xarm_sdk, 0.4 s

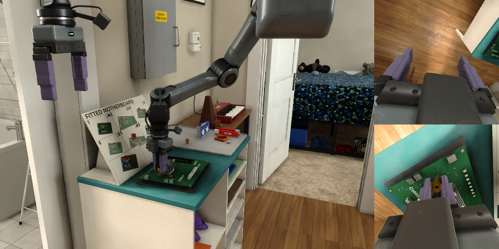R 416 -37 844, 1 0 -100, 91 -41 1, 21. L 450 419 1219, 0 0 -100, 0 -100 0, 94. Base. Camera 65 946 1321, 23 -93 -28, -97 -24 0
right.set_servo_cartesian([416.3, -37.2, 844.0, 179.6, -0.3, 66.0])
right.set_gripper_position(186)
left.set_servo_cartesian([450.3, 418.6, 1219.0, 180.0, 0.0, 0.0])
left.set_gripper_position(850)
base.move(0.0, 0.0, 0.0)

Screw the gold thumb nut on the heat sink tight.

right.set_servo_cartesian([416.5, -37.3, 843.0, 180.1, -0.2, 13.7])
right.set_gripper_position(143)
left.set_servo_cartesian([450.4, 418.7, 1219.0, 180.0, 0.0, 0.0])
base.move(-0.2, 0.0, 0.0)
